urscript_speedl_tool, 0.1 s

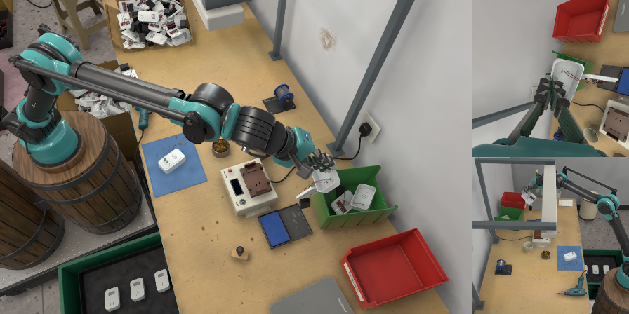R 220 669 396, 75 66 6, -65 75 -15, 1. Camera 1028, -1 85 53, 100 1 0

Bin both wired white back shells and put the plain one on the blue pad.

speedl(in_tool([-0.108, -0.151, 0.143, 0.05, 0.17, 0.09]), a=5)
rq_move(255)
